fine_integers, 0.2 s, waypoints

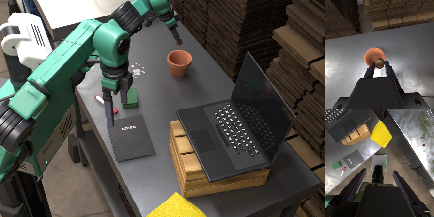R 331 8 486, 0 0 -100, 0 -100 0, 80. L 293 707 221, 29 25 -92, 65 -76 0, 29. Camera 686 -724 1328, -21 67 -72, 95 32 3
33108,760,48612,-31407,17,15,8000,29331,70701,22136,-27646,-10315,-5605,2863

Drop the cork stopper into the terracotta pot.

33135,774,48608,-31407,17,6,8000,27833,72960,18484,-27241,-10845,-5776,2266
